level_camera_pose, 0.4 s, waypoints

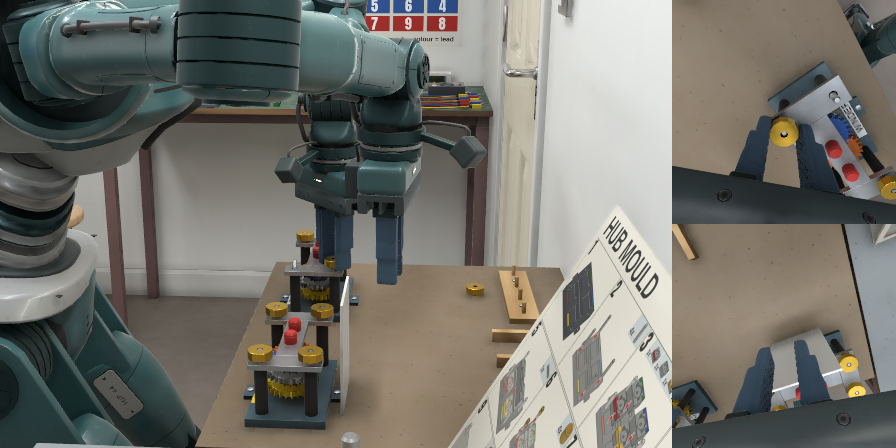R 55 335 970, 0 100 0, -23 0 -97, 21. L -4 400 1203, 0 100 0, -59 0 80, 25. Base. Camera 485, 0 28 96, 100 1 0
R514584493500600500477500403021 L499600551500600500441500580025 B500500500

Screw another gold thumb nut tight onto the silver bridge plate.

R514584492 L499600551500600500530500595000
